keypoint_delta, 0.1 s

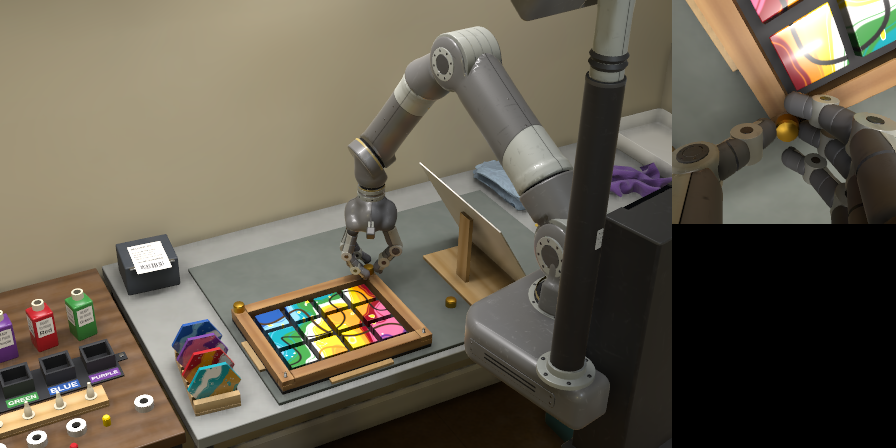R 66 1296 1935, 0 100 0, -100 0 8, 19, tips 0 -19 175, 30 9 174, 0 23 179, -30 9 174. Base. Camera 1363, 0 52 85, 100 1 0

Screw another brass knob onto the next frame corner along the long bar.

R498499498481500491519500510t500512496i500501501m500484495r500501501 B500500500
